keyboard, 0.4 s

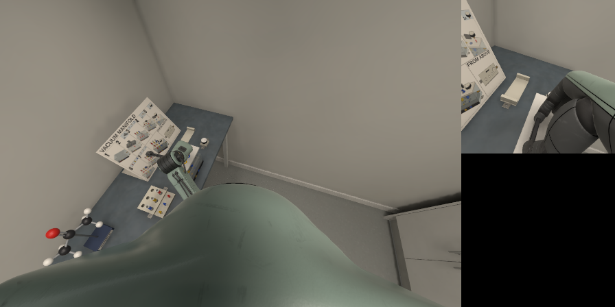R -282 725 427, -34 93 14, 36 -1 93, 20, tips 19 27 148, 20 79 149, 8 54 76, -14 51 67. Base. Camera 1749, 0 86 52, 100 0 0

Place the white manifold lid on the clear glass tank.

> d3 f14 s13 x15
